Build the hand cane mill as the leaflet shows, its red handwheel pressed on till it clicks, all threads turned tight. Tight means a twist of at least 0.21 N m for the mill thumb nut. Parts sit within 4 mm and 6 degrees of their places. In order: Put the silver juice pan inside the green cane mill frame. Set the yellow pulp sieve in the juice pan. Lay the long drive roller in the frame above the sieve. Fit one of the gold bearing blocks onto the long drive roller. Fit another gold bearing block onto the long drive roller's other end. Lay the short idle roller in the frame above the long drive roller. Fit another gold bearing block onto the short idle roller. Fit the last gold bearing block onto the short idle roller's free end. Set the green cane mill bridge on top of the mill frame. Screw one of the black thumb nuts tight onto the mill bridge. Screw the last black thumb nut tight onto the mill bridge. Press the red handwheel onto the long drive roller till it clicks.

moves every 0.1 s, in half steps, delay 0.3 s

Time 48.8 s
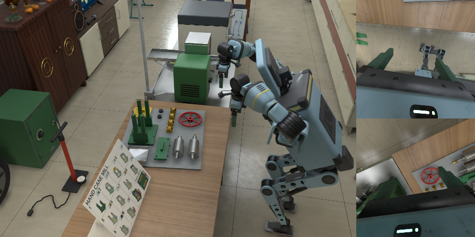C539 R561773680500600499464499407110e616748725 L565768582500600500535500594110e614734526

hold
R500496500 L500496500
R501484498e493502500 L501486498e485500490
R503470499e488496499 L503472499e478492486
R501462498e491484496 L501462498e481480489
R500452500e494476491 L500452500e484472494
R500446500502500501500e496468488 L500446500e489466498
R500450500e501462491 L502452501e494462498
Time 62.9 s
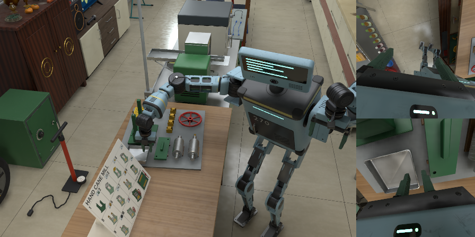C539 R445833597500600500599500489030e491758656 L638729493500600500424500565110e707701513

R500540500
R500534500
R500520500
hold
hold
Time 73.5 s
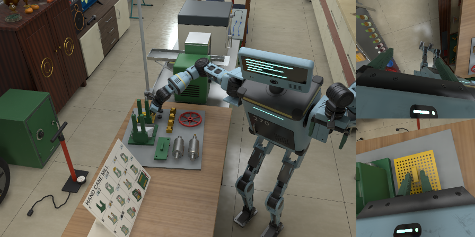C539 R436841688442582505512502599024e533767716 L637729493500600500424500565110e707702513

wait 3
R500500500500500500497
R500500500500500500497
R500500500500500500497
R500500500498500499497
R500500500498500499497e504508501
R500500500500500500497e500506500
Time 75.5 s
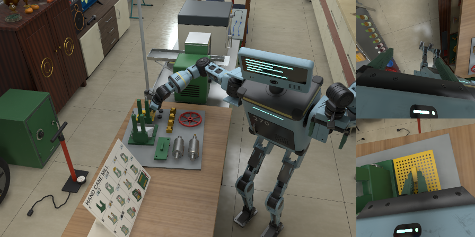C539 R436834688443582505511502599011e535767717 L637729493500600500424500565110e707702513

R608492483e583502524
R603494475e571500516
R579496447501502498500e530506506
R548502417e481510497
R516506397e432510483
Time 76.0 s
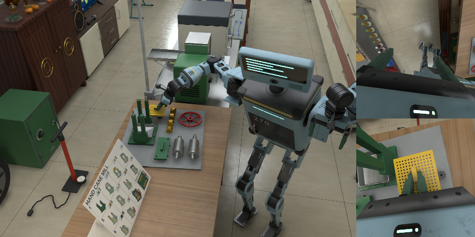C539 R458825685442582505511502599011e554766724 L637729493500600500424500565110e707702513

R491504391e401502472
R480508393e389504457
R477504398e390498448
R480502412e406492449
R484502434
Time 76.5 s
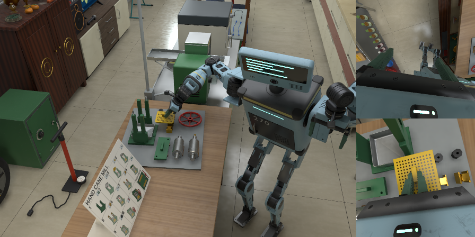C539 R469824663443582506512501599011e545768722 L638729493500600500424500565110e707702513

R492502466
hold
R502500501
hold
hold
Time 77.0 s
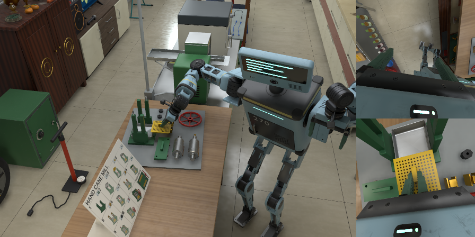C539 R464825643443582506512501599011e524766711 L637729493500600500424500565110e707702513

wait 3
R500500500
hold
hold
R472502503
R442504507
R425506508
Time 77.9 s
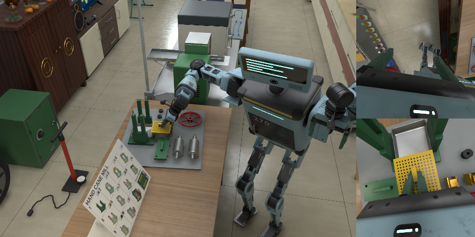C539 R464825643443582506512501599011e524766711 L638729493500600500424500565110e707702513

R421504507
R418504508502500501500e470498473
R422508508
R435522507500502500500
R453538505
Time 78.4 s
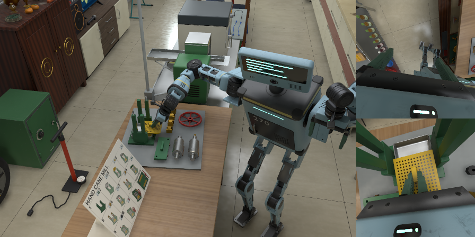C539 R447826645444582506512501599011e519764707 L637729493500600500424500565110e707702513

R474542502
R493536500
R502522501
hold
hold
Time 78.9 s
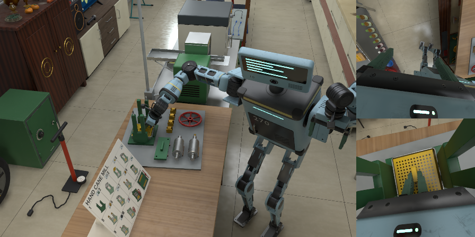C539 R434834646444582507513500599011e511763699 L637729493500600500424500565110e707702513

hold
R500502500501500498515
hold
hold
hold
hold
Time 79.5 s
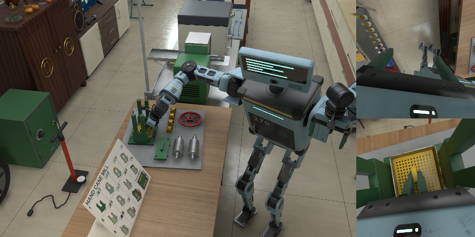C539 R434836647443582507513501599016e511763699 L638729493500600500424500565110e707702513

hold
R521476497
R545452494
R572446493
R593456487500502500540e540516537
R602470477495516497540
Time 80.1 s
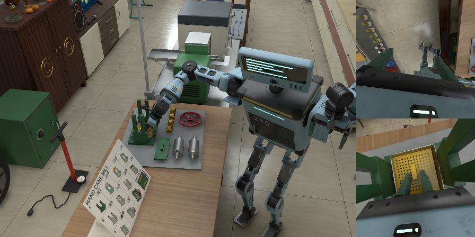C539 R437833646444582507513500599026e512763700 L637729493500600500424500565110e707702513

R601482464487534491540
R592494453481550485533
R587502445479560481500
R582506442479566481500
R583506440477568480500
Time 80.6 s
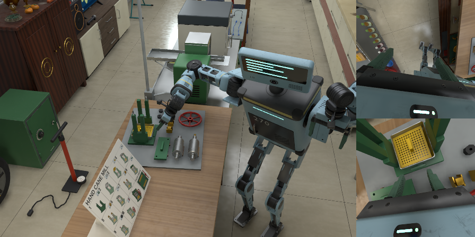C539 R462824640449585510529506596065e519765706 L638729493500600500424500565110e707702513

R583506440477566480500
R584504439477566480500
R584504439476566482500
R586504437476566482500e468480454
R583504437477564480500
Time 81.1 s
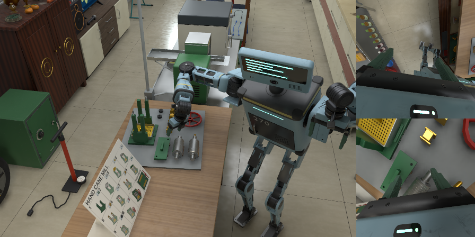C539 R485825624473595516579513560076e506761693 L638729493500600500424500565110e707702513

R577502439479564481500
R566504448481554485500
R551502460484542487500
R528500476491522492500
R508500491495508497500
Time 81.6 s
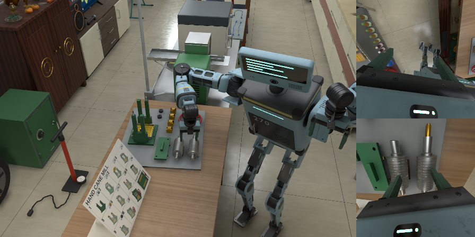C539 R506826608495600506600504503076e499757681 L638729493500600500424500565110e707702513

hold
R499500502500500500500
hold
R500500500
hold
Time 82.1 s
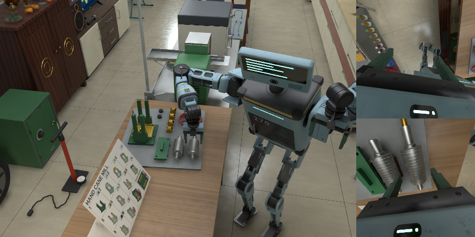C539 R512826604500600500599500488076e498756679 L638729493500600500424500565110e707702513

hold
R499518504500500500494
R500538507
R500548507
R502548504
R502546501e493502488
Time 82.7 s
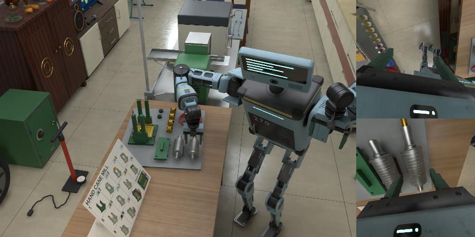C539 R512828604500600500599500489070e498757679 L638729493500600500424500565110e707702513

R502540501
R500522500
hold
hold
R500500500500500500475
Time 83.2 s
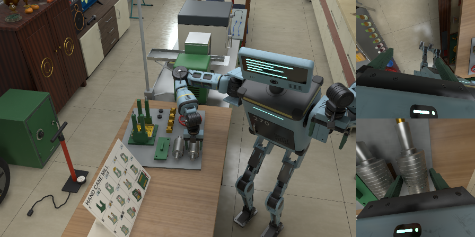C539 R512840605500600500599500489070e497759676 L638729493500600500424500565110e707702513

hold
hold
hold
hold
hold
R500464500
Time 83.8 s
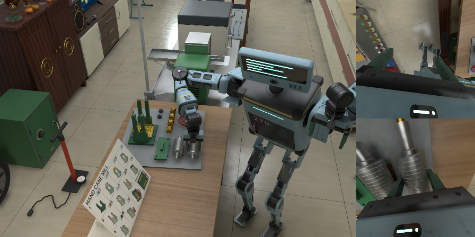C539 R512840605500600500599500488059e496759676 L637729493500600500424500565110e707702513

R494428501500500500500
R466400504498500506500
R439390512501500513500
R413398519501500517500
R401412523501500520500
R398420530502502523500
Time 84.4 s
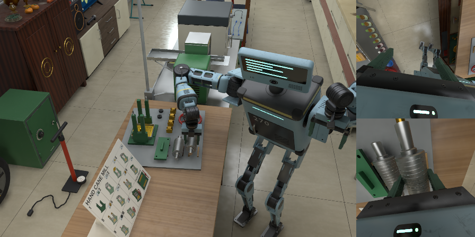C539 R507827607498600501599502489059e498757681 L637729493500600500424500565110e707702513

R398418533502502523500
R402418543502500523500
R405416549502500523500
R408416554502500523500
R409414557502502523500
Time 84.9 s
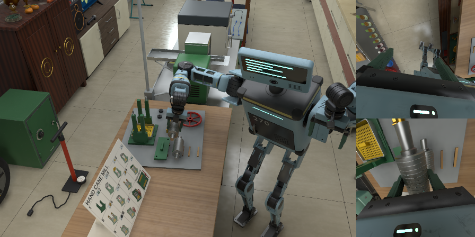C539 R482806615481598503598519489059e503757689 L637729493500600500424500565110e707702513

R411414561501502524500
R414414560501500524500
R413416562502500526500
R414424560504500527500
R426460561504502534500
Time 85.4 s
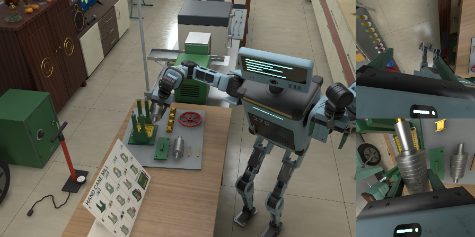C539 R458787630463593504592538489059e508758695 L637729493500600500424500565110e707702513

R441500556502502540500e533532537 Le502500501
R450528539502500530500e529532529
R458532515502498516500
R474520502
hold
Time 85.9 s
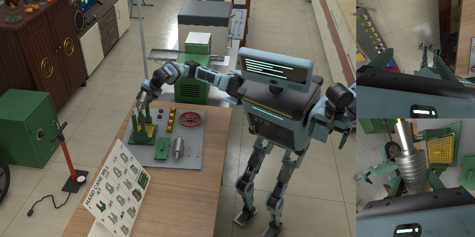C539 R438780646440579507579561490059e513761701 L637729493500600500424500565110e707702513

hold
R506484499499500504500
hold
hold
hold
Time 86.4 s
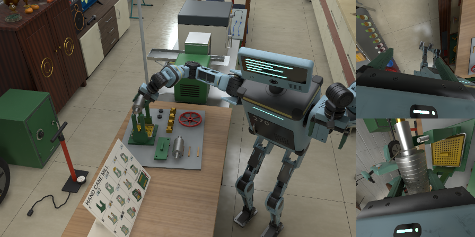C539 R433786647437578507577563491059e514763702 L637729493500600500424500565110e707702514

hold
R504488498
R507486497
hold
hold
R503490499
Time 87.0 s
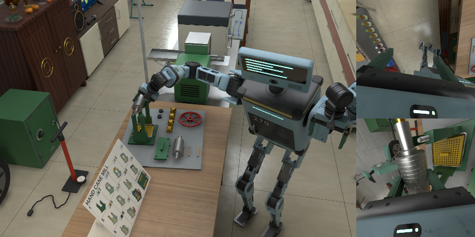C539 R433785647437577507577564491059e514763702 L637729493500600500424500565110e707702514

hold
hold
R504490498501500503500
hold
hold
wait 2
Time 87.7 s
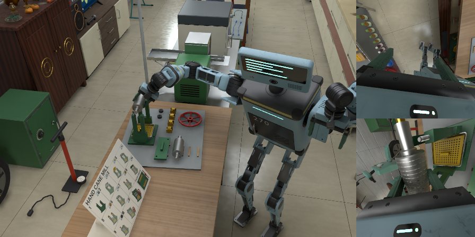C539 R433785647436577507576564491059e514763702 L637729493500600500424500565110e707702514

hold
R504492501
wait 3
R506500499
R507510497
R507516497
R507514497502500501500
R506514499
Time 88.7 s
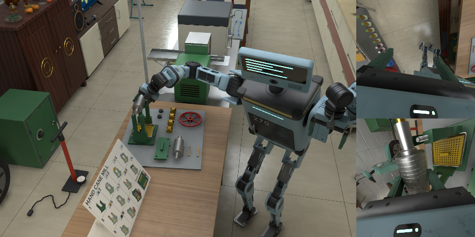C539 R433786647436577507576564491059e514763702 L637729493500600500424500565110e707702514

R506514499
R506524499
R506534499
R506544499
R506550499
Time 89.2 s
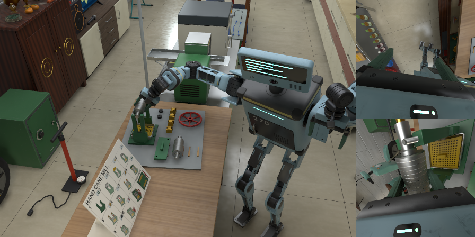C539 R433793647436577507576564491059e515764703 L637729493500600500424500565110e707702514

R506552499
R506552499e499506497
R506552499e498506496
R506550499e496504495
R506542499
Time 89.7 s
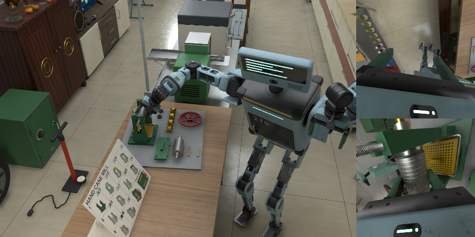C539 R433808646436577508576564491060e516764704 L637729493500600500424500565110e707702514

R506532499
R506516499
R506502499
R506494499
hold
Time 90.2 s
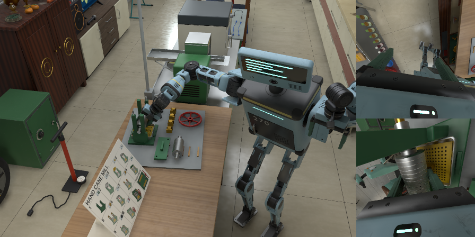C539 R433822646436577508576564491060e515764703 L637729493500600500424500565110e707702514

hold
R504500501501500498513
hold
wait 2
R512490501
R533464498
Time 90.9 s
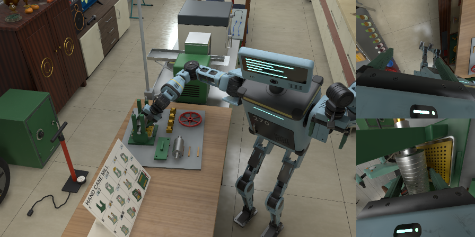C539 R434822646436577507576564490072e514764702 L638729493500600500424500565110e707702514

R560450500503496499500
R584454503509490501500
R590478524522476500475e559518544
R578508552542456499500e575518550
R565530572555440496500e589504557
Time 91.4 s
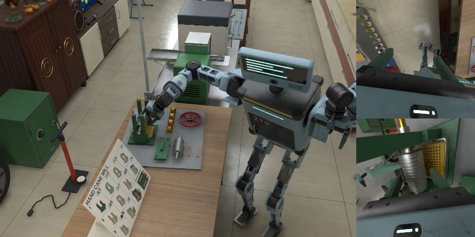C539 R441816646436577508576564492072e518765706 L637729493500600500424500565110e707702514

R560536576558434496500e594486551
R557536577558434496500e596470547
R559536578559434498500e592456535
R558536575559436498500e586444529
R558534575557436497500e578438516
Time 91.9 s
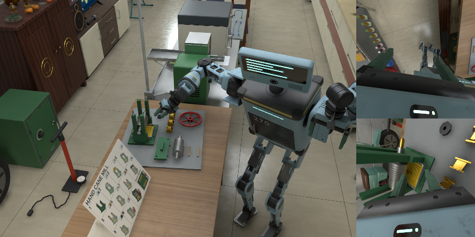C539 R461818659434575509569556547047e539767719 L637729493500600500424500565110e707702514

R552532566553440497500e564438509
R543526555543452497500e545446504
R529518536528468497500e526466501
R512510518513486499500e512486501
hold
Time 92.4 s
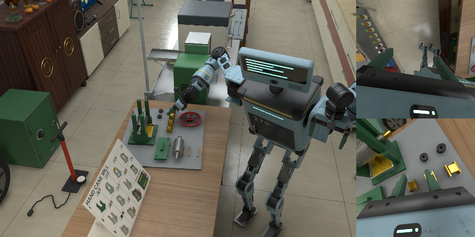C539 R476827679430571507525515596047e561752726 L638729493500600500424500565110e707702513

hold
hold
hold
hold
hold
R498502499
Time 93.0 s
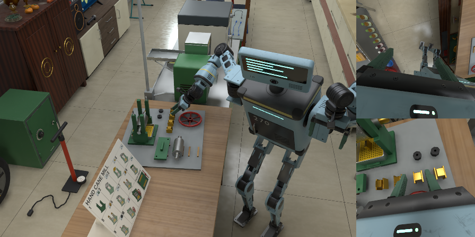C539 R480830684430571506511502599047e564748726 L638729493500600500424500565110e707701514

R496502499
hold
R500500500
hold
R500502500500500500492
R498516503502500501500
R495534504503500502500
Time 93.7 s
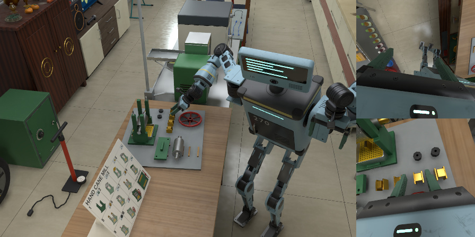C539 R479830684430571506511502599047e564748726 L637729493500600500424500565110e707701514

R495542504e473518497
R497540501e473512497
R500524500
R500508500
hold
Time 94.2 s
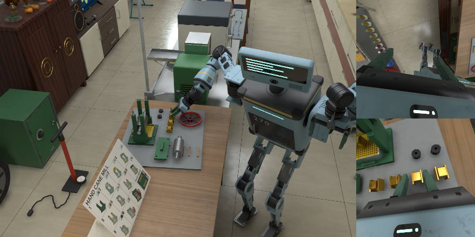C539 R478836685429570507511501599039e561752726 L638729493500600500424500565110e707702514

R500500500500500500479
hold
hold
R501500498
hold
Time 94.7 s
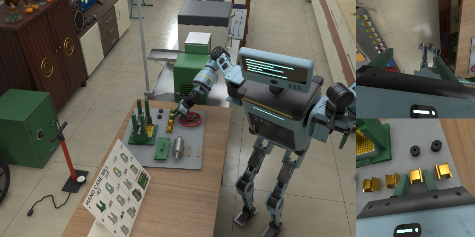C539 R478839685429570507511501599038e559753725 L638729493500600500424500565110e707702514

hold
R501466498
R498432496
R483414479e498444492
R468410454e476458489
R457414438e457470486
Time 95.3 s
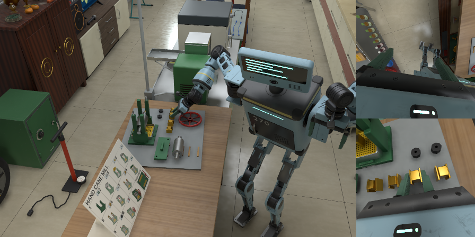C539 R478834685429570507511501599028e559751725 L637729494500600500424500565110e707702514

R452416432e449480483
R450420431e445492482
R450420428e440500482
R447422428e432508476
R446426426e425516469
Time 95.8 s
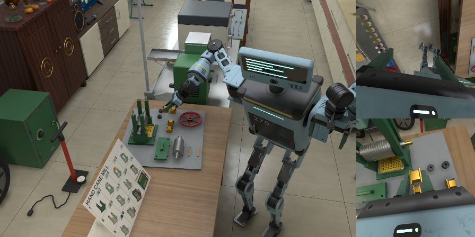C539 R469812671430571507511501599028e552739722 L637729493500600500424500565110e707701514

R444430422e416526460
R444438419499502502500e410534454
R442440418e409538446
R440444417e407544433
R439448416e412548427
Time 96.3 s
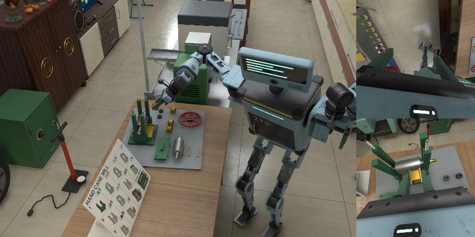C539 R455792651430571507511501599028e533742715 L637729493500600500424500565110e707702514

R438456420e419550419
R440482450
R446508480
R468512498
hold
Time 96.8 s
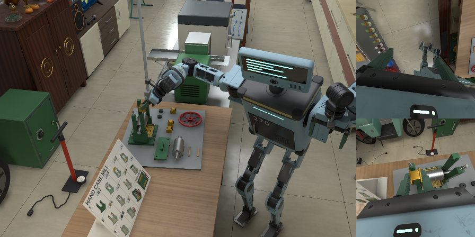C539 R438779629430571507511501599028e509754696 L637729493500600500424500565110e707702514

R501500503
hold
hold
hold
hold
